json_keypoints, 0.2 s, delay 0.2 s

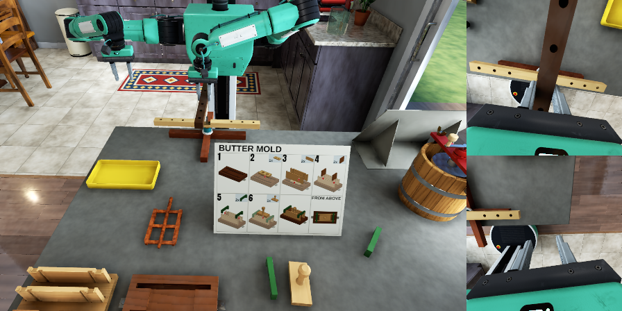R 404 -385 284, 0 0 -100, 15 -99 0, 46. L 465 -52 233, 1 0 -100, -1 -100 0, 30. Base. Camera 1465 60 787, -76 1 -65, -1 100 2
{"right": {"points": [404.4, -385.2, 403.9, 399.3, -352.7, 283.9, 409.3, -417.9, 283.9]}, "left": {"points": [464.4, -51.9, 353.0, 464.8, -77.0, 233.0, 465.5, -27.3, 232.9]}, "base": [0.0, 0.0, 0.000]}

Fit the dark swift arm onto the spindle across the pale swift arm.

{"right": {"points": [404.3, -384.7, 404.3, 399.2, -352.3, 284.3, 409.2, -417.5, 284.4]}, "left": {"points": [464.1, -51.0, 266.3, 464.1, -71.6, 146.5, 464.7, -31.9, 146.2]}, "base": [-0.1, 0.0, 0.000]}
